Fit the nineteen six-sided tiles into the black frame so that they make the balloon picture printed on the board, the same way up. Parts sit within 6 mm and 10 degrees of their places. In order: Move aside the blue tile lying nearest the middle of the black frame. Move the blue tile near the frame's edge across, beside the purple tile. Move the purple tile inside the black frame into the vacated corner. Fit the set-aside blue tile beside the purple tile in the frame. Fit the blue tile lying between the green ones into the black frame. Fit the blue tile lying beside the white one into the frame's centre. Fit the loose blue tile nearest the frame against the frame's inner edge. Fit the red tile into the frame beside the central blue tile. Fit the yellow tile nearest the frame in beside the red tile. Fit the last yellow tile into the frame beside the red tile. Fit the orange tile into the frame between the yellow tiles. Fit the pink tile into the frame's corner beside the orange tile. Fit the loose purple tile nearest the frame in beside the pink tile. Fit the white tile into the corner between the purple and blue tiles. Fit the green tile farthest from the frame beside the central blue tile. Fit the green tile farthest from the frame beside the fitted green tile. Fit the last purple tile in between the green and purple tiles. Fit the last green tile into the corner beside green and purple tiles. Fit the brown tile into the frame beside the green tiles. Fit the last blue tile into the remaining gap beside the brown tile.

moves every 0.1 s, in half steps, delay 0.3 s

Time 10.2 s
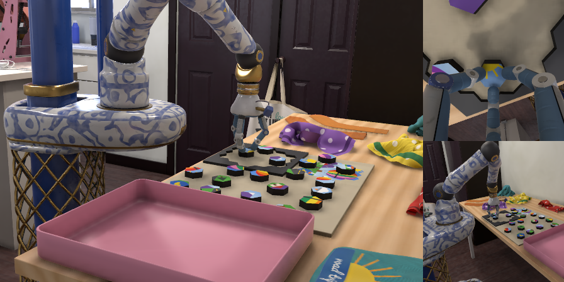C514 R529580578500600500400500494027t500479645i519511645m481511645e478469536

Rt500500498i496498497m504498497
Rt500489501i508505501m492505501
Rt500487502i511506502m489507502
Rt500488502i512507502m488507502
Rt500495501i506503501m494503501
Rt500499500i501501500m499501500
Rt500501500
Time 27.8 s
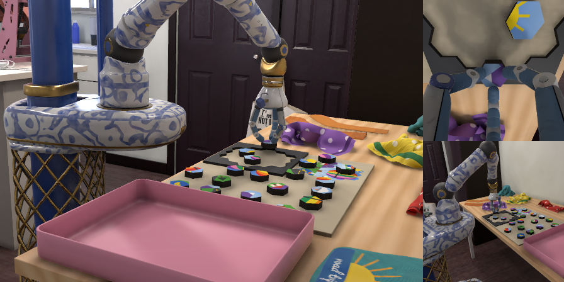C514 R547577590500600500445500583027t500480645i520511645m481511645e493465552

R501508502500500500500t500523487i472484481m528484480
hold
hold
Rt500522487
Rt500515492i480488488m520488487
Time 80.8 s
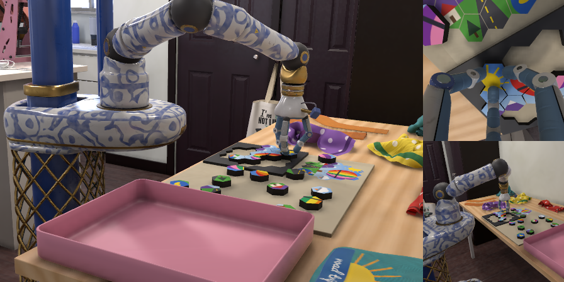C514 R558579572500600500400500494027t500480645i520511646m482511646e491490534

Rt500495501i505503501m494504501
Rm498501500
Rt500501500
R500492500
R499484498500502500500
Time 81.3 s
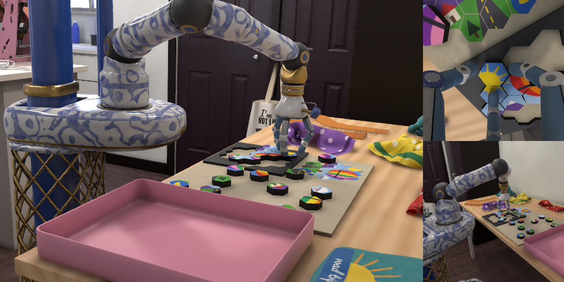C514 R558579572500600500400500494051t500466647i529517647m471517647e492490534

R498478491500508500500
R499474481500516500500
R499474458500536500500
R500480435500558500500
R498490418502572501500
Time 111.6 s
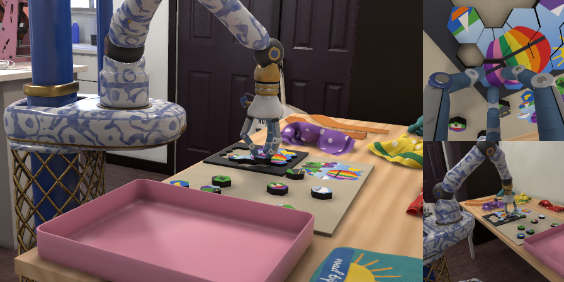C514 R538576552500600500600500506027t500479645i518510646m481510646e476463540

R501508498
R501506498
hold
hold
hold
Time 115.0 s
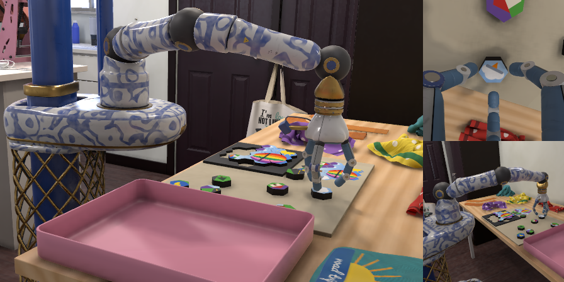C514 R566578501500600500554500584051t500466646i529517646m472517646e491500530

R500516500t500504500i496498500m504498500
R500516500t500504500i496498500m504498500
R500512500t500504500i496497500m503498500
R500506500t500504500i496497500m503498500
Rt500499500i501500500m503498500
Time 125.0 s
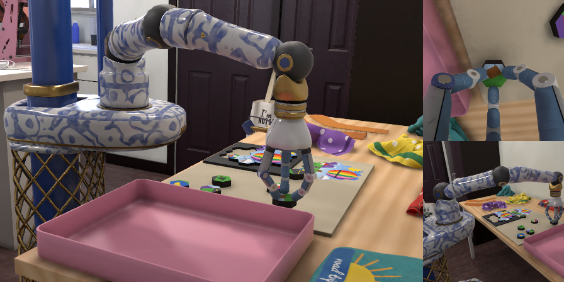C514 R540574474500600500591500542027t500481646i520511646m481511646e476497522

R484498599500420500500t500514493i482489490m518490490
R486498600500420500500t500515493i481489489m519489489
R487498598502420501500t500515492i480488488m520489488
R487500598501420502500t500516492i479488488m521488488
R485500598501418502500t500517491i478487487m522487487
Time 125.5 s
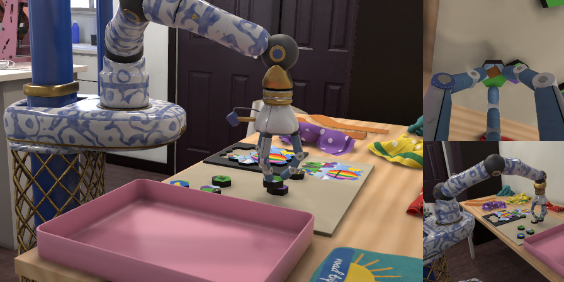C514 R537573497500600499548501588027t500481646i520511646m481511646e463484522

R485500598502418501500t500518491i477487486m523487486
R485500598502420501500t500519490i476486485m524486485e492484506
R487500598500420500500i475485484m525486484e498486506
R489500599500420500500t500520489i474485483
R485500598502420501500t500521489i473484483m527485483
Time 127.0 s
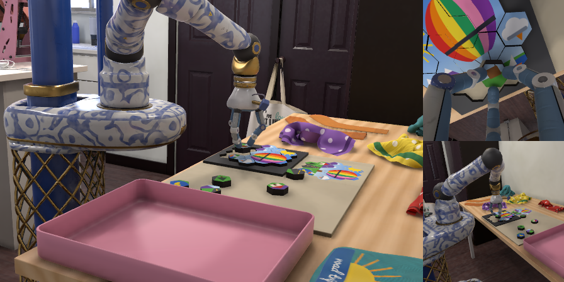C514 R526575570500600500400500497027t500481646i520511646m481511646e466478525

hold
R502500501
R504502501500502500500
R504508501
R502514501
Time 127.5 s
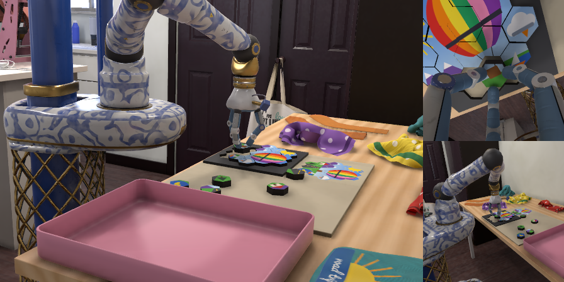C514 R526575571500600500400500494027t500481646i520511646m481511646e467478525

R500516500
R498514499
R499510498
R499506496
R501502496
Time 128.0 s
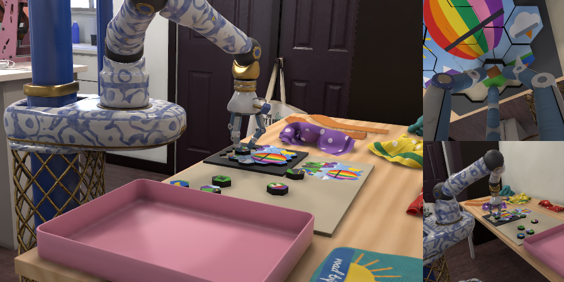C514 R526578571500600500400500495027t500481646i519511646m481511646e469480525

hold
R500500500
hold
Ri479488487
Rt500509495i485492491m514492492
Rt500496499i499499497m501500498
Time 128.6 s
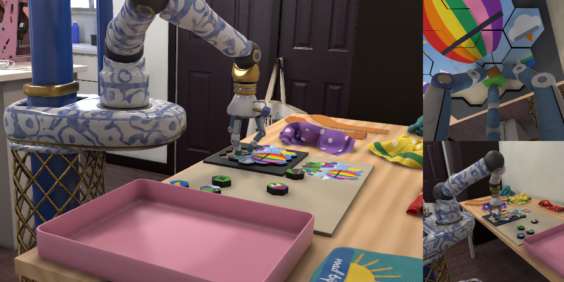C514 R526579570500600500400500495027t500481646i519511646m481511646e469481525

Rt500487501i508505500m492505501
Rt500486501i510506501m490507501
Rm490506502
Rt500496501i505503501m495503501
hold
hold
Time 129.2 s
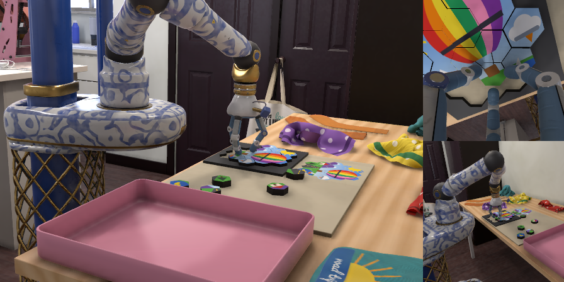C514 R526579570500600500400500494041t500470646i524514646m476514646e469481525

R500494500
R501486498
R496476491500504500500
R493472475500510500500
R484476448500520500500
R475482418500530500500
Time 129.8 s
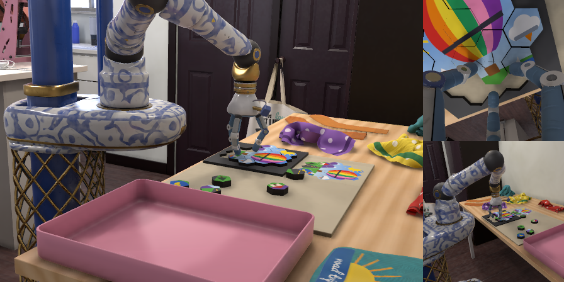C514 R526578570500600500400500494051t500466647i529517647m471517647e468480525

R471490398500536500500
R469496389500540500500
R466500384499544502500
R466500384499544502500
R466500384498542499500
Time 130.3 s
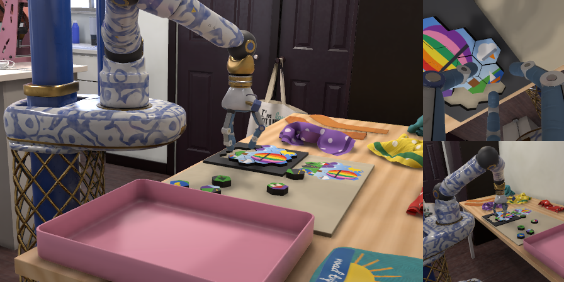C514 R521572554500600500401500515051t500466647i529517647m471517647e453476523

R466502384498542499500
R466508384498544501500
R468514387498542501500
R469516396498538499500
R473518411498534499500
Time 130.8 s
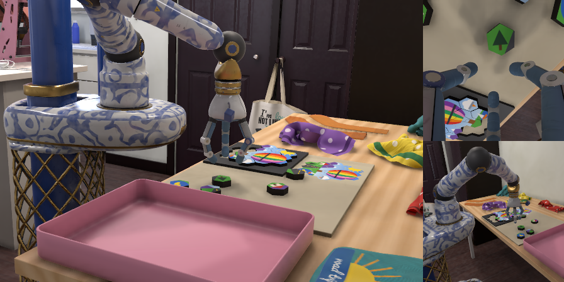C514 R512573523500600501415500553051t500466647i529517647m471517647e437478522

R483514441498522499500
R492510471498512501500
R497504489
hold
hold
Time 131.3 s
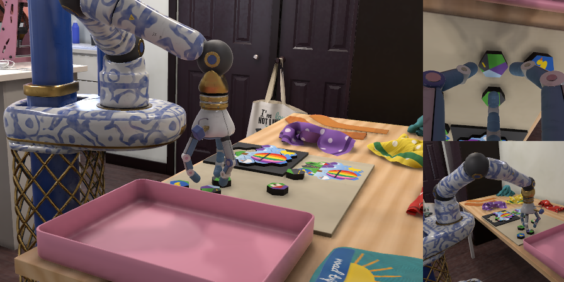C514 R505577499500600501436500577051t500466647i529517647m471517647e432483520

hold
R501508502t500506500i496498500m505497500
R501514502
R499516502t500506500i496498500
R500516500t500506500i496498500m505497500
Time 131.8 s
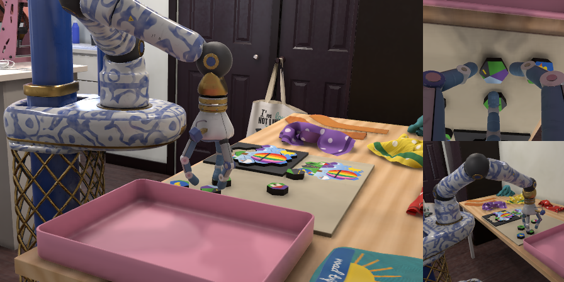C514 R504577497500600500438500578051t500466647i529517647m471517647e433483520

R500510500t500506500i496498500m505497500
Rt500501500i496498500m505497500
Rt500506497i494496497m507496497
Rt500507497i493496497m508496496
hold
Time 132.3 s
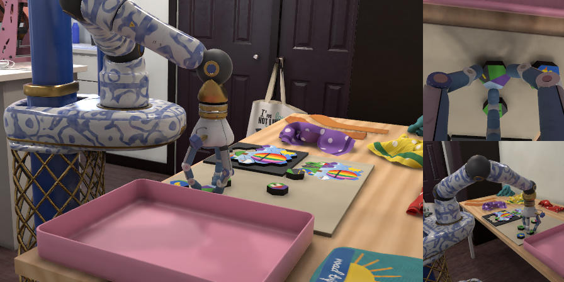C514 R505581497500600500438500578037t500475647i524514647m477513647e433485519

hold
Rt500503499i495497498m505497498
Rt500503499i494497498m506496498
R500496500t500504499i493496498m507496498
R500486500502502499500t500505498i492495497m508495497
R501472502t500506498i491495497m509495496
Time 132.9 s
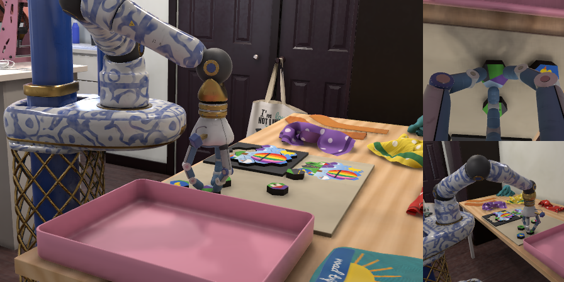C514 R504581498500600499438500578028t500480645i521512645m481511645e433485519

R504462509500506500500t500508497i490494496m510494495
R508466529499522502500i489494495m511494494
R516476552500538500500t500509496i488493494m512493494
R524486575500556500500t500510495i487493493m513492493
R532496594502570501500t500511495i486492493m515492493
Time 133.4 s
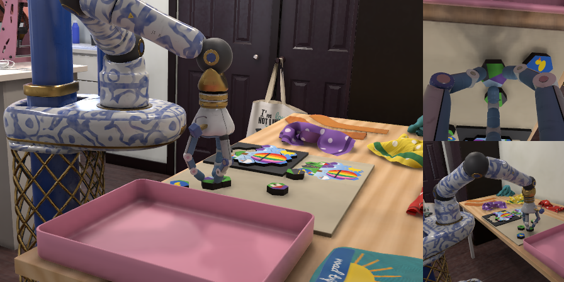C514 R505575499500600500441500581027t500480646i520511646m482510645e432482520

R534500601502576501500t500512494i485492492m516491491
R533500603502578499500t500513494i484491491
R531500602502578499500i483490491m518490490
R533500603502578499500t500514493i482490490m519490489
R533500603504578501500t500515492i481489489m520489488
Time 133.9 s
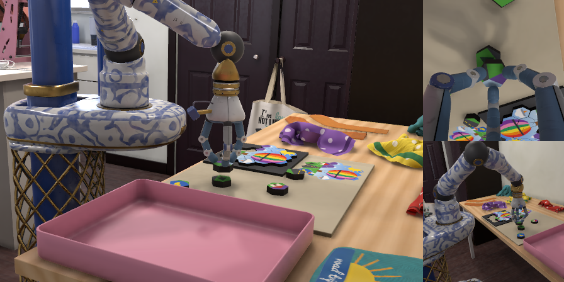C514 R512572519500600499488501599027t500480646i520511645m482510646e440471525

R533500603504578501500t500516492i480489489
R533500603502578499500t500517492i479488488m521488487
R533500603502578499500t500518491i478487487m522487486
R533502603502578501500i477487486m523487485
R532506600502576501500t500519490i476486485m524486484
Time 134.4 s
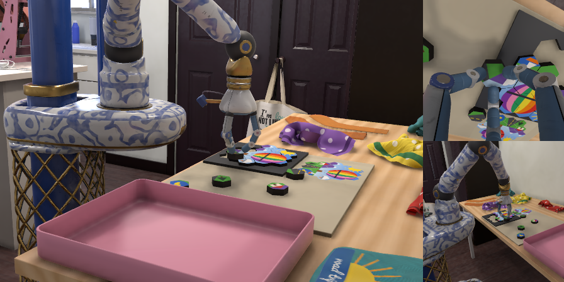C514 R521572549500600499562501578027t500480645i520511645m482510645e456461534

R530508594502570499500e565484558
R525508580502562499500t500521489i474485484m526485483e554488551
R516506552502542501500i473485483m527485482e536496533
R507504527502522501500t500522488i472484482m528484481
R504502509t500523487i472484481m529484480
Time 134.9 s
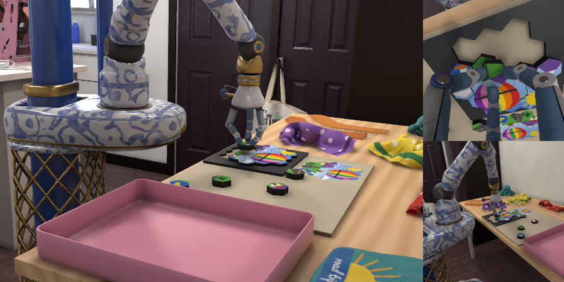C514 R530574575500600499598500522027t500480645i520511645m482510645e475454549

hold
hold
hold
R498502499500502500500
R498504499e499506489
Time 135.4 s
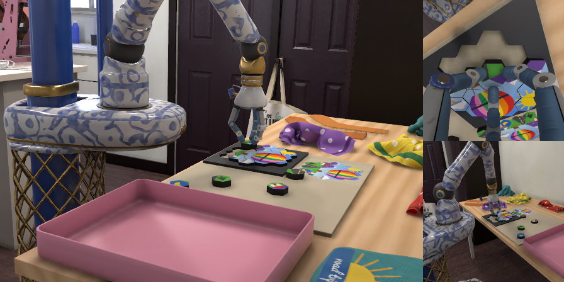C514 R531575580500600500600500507027t500480645i520511645m482510646e481454554

R498508499e501514484
R499514498e504516485
R500516500
R500514500
R503510497
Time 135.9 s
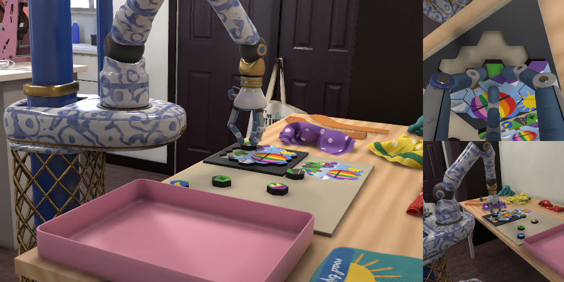C514 R531576580500600500600500506027t500480645i520511645m482510646e481455552

R504506495
hold
R501500498
hold
hold
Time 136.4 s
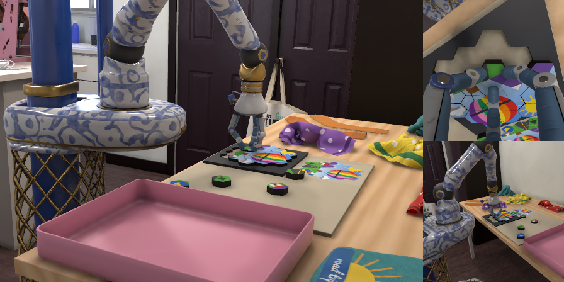C514 R532579579500600500600500506027t500480645i520511645m482510646e483458551

Rm528484480
Rt500515492i479488488m520488487
Rt500499498i495498497m504498497
Rt500488501i507504501m491505501
Rt500486501i510506501m489507501
Rt500488502i511507502m488508502
Rt500495501i505504501m494504501
Rt500500501i501501500
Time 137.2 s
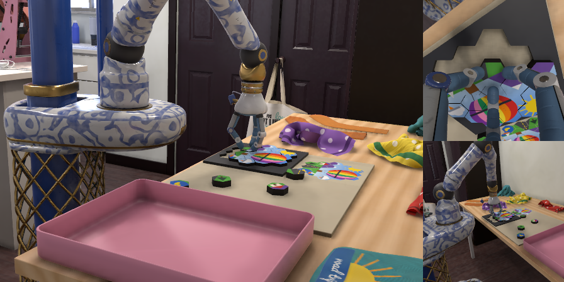C514 R532579579500600500600500506034t500474645i521512645m479512645e483458551

Rt500501500
R500494500m501500500
R501486498
R501478490
R503472476500496500500
R509474446500492500500
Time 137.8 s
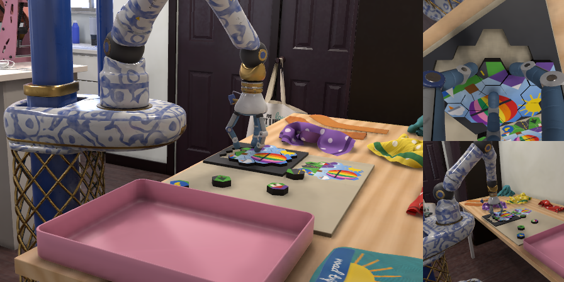C514 R532579579500600500600500506051t500467647i529517646m471517647e483458551

R513482418500488500500
R515492396500484500500
R516496386500482500500
R515498382498482499500
R515500382498482499500e478532460
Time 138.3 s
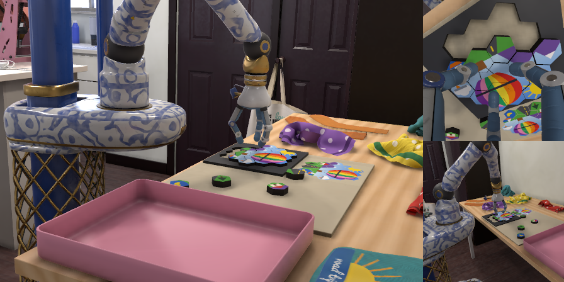C514 R533573569500600500599500511051t500467647i529517646m471517647e475457546

R517502382498482499500
R519504383498482499500
R517508382498480499500
R517512382496482499500
R516516392496484499500
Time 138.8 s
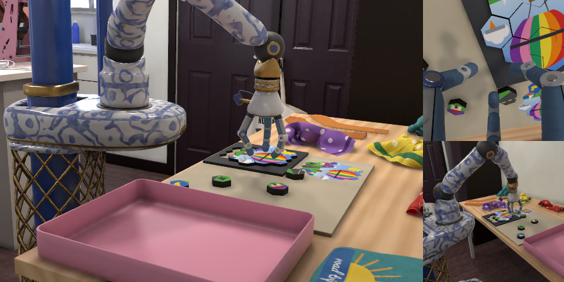C514 R537572538500600501596500528051t500467647i529517646m471517647e468467533

R514518408498486499500
R511516441498490499500
R507512469
R503504488496498499500
hold
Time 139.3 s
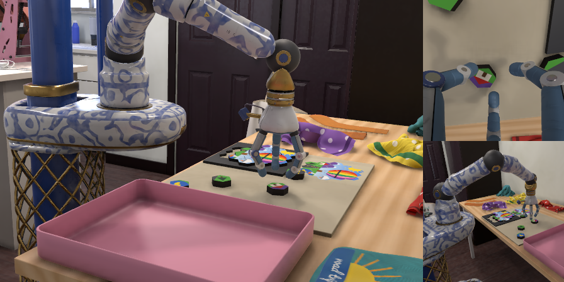C514 R541576509499600501591500542051t500467647i529517646m471517647e468481524

hold
R499500502500500500500
R499502502t500503500i498499500m502498500
R500508500t500505500i496498500m504497500
R502514501
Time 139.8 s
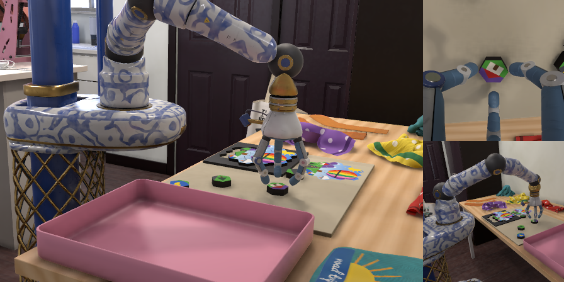C514 R542577505500600500589500545051t500467647i529517646m471517647e469484524

R502516501t500505500i496498500m504497500
R500514500t500505500i496498500m504498500
R500508500t500505500i496498500m504498500
Rt500499500i496498500m504498500
R500502500t500505498i495496498m506496498
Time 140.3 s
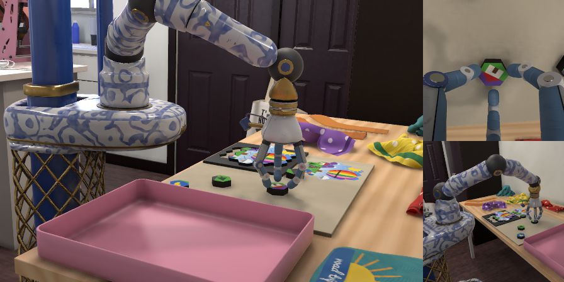C514 R542580505500600500589500545041t500472647i525515646m475514647e469485523

Rt500506498i494496497m507496497
Rm506497497
Ri495497498
Rt500504499i495497499m505497499
R500502500t500504499i494497498m506497498
R500496500t500503499i493496498m507496498
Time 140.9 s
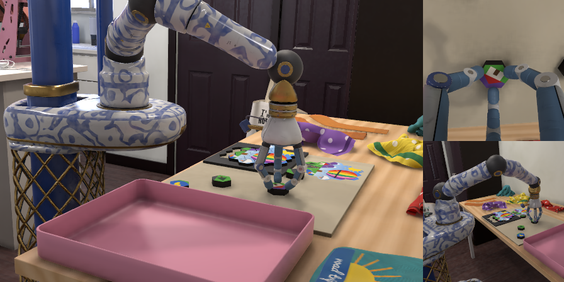C514 R542581505500600500589500545030t500477646i520512645m481511645e469485523

R498486499t500504499i492496497m508496497
R499472504t500505498i491495497m509495496
R499462510500498500500t500506497i490495496m510495495
R498466535500492500500t500508496i489494495m511494494
R495476561500486500500t500509496m512494494e493460517
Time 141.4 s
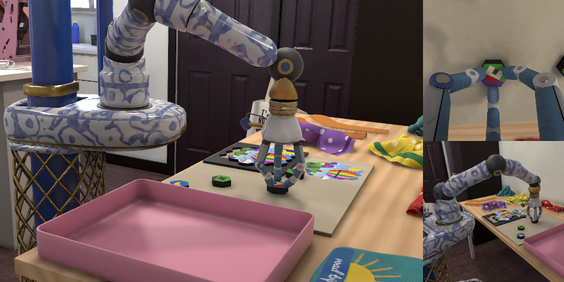C514 R542579505500600500589500545027t500479646i520511645m481510646e469485523

R493486590500480500500i487493494m513493494
R494494610502476501500t500510496i486492493m514492493
R493500621502474501500t500511495i485492492m515492492
R492500623502474501500t500512494i484491491m516491491
R490500624502474501500t500513494i483490491m517491491
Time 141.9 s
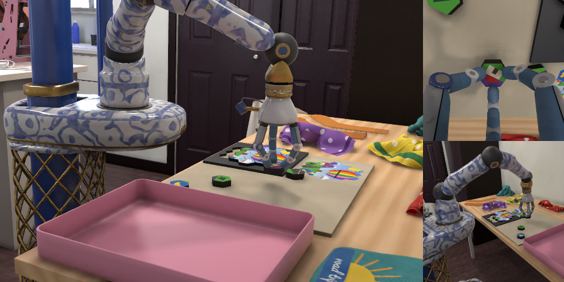C514 R541572520500600499584500555027t500479645i519511646m482510645e467476527

R490500624502472501500t500514494i482490490m518490490
R492500623502472501500t500515493i481489489m519490489
R492502623502474501500m520489488
R493504621502474501500t500516492i479488488
R491506620502474501500t500517492i478488487m522488487
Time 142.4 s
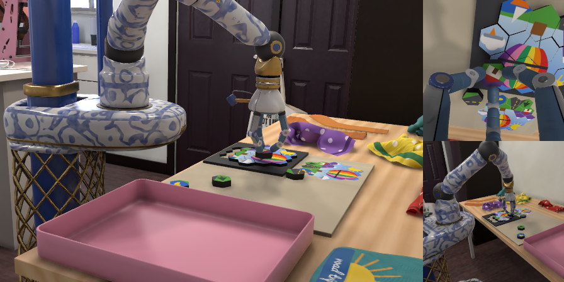C514 R539572553500600500568500574027t500479645i519511645m482510645e470468533

R492508610502476501500t500518491i477487486m523487486e549492539
R494508594502480501500m523487485e546496536
R497506563500486500500t500519490i476486484m524486484e533502524
R497504534500492500500
R499502512t500516492i480489488m520489488
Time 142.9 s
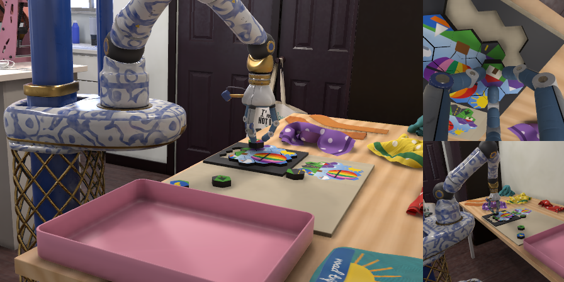C514 R537574583500600500549500587027t500479645i519511645m482510645e481465542

R499500502502500501500
hold
hold
R501502498
R501506498
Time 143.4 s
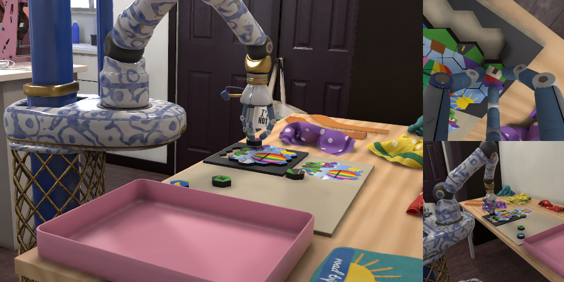C514 R536575590500600500545500590027t500479645i519511645m482510645e486465545

R500510500
R500510500
R501510498
R501508496
R501508496
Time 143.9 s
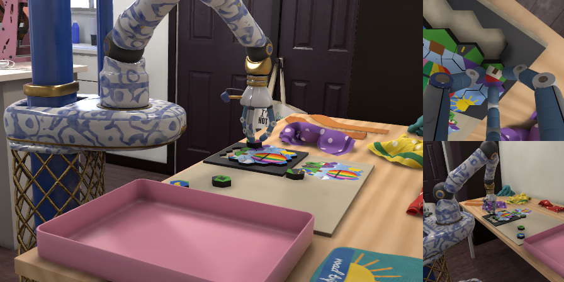C514 R536576590500600500545500589027t500479645i519511645m482510645e487466545

R501508498
R499508502
R501506504
hold
R500500500
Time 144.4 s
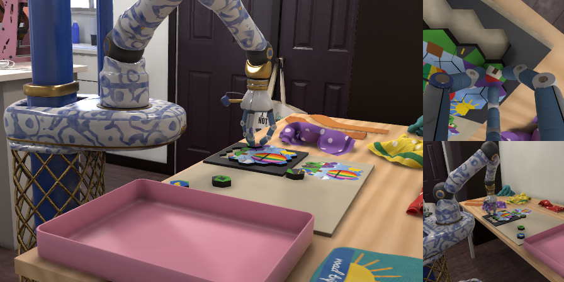C514 R536579589500600500545500589027t500479645i519511645m482510645e488467545

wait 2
Rt500513494i482490490m517490490
Rt500503498i493496496m507496496
Rt500492500i505503500m494504500
Rt500488501i509506501m490507501
Rt500487502i511507502m488508502
Rt500493501i507504501m492505501
Rt500498500m497501500
hold
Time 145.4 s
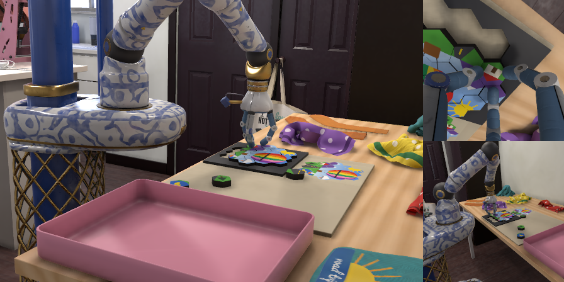C514 R537579589500600500545500589036t500473645i522513645m478512645e488468545

R500496500
R500490500
R497482495
R494474486
R488474461
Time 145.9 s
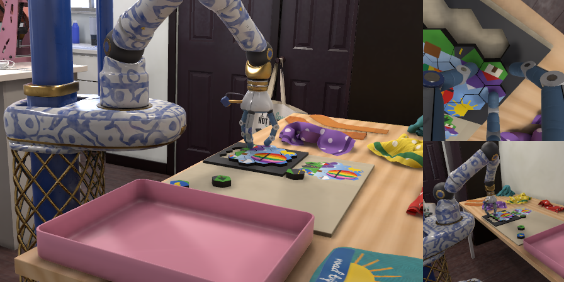C514 R537579589500600500545500589051t500467646i529517646m471516646e488468545

R478478431
R468486406500498500500
R462492392
R460498383498498499500
R459500380498498501500
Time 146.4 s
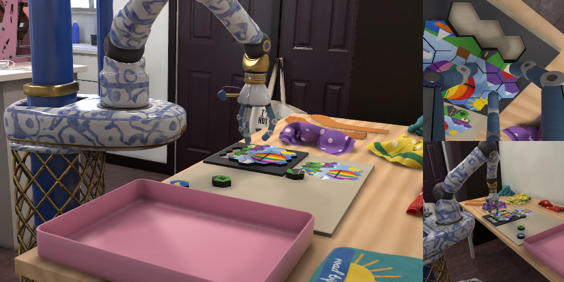C514 R534573581500600500545500589051t500467646i529517646m471516646e480464541

R460502383498496501500
R460502383
R460504383498498499500
R459510382e443518482
R463516390498498499500
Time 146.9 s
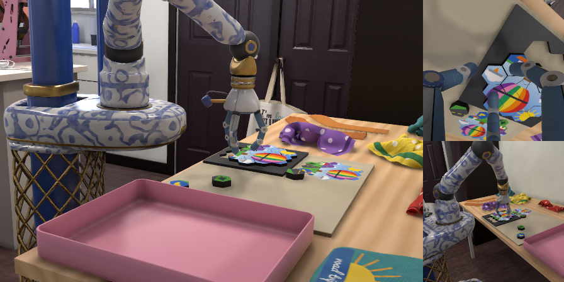C514 R522573548500600500542500591051t500467646i529517646m471516646e458465531

R468518400
R474516424498498501500
R484512454
R493508479
hold
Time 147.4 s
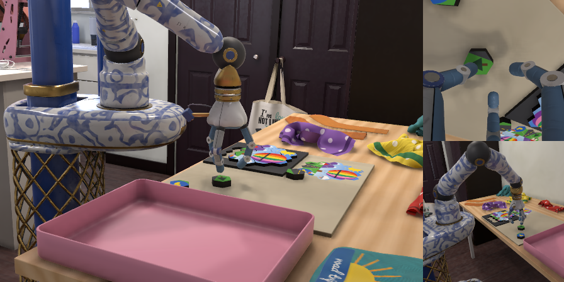C514 R512576519500600501540499591051t500467646i529517646m471516646e443471525

R500500500500500500500
hold
hold
R501506502t500504500i496498500m504498500
R501514502
R502516501t500504500
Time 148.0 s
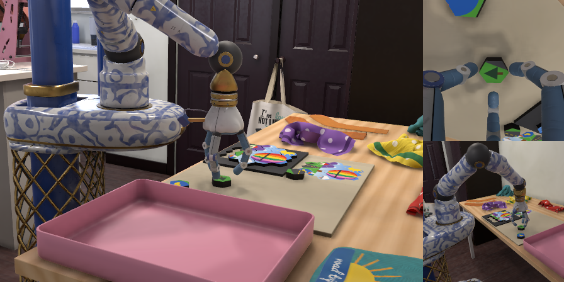C514 R511577515500600500540500592051t500467646i529517646m471516646e441474524

R500514500t500504500i496498500m504498500
R500510500t500504500i497498500
Rt500504500i497498500m503498500
Rt500499500i501500500m503498500
Rm503498500
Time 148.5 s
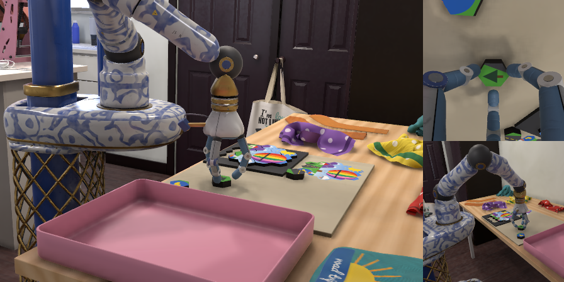C514 R511581515500600500540500592042t500471646i525515646m475514646e442475523

Rm504498500
Rt500507498i492496497m506497497
hold
R498498499i493496498
R500492500t500504499m503498499
R500484500t500502499i496497499m504498499
R499472502t500502500i495497499m504498499
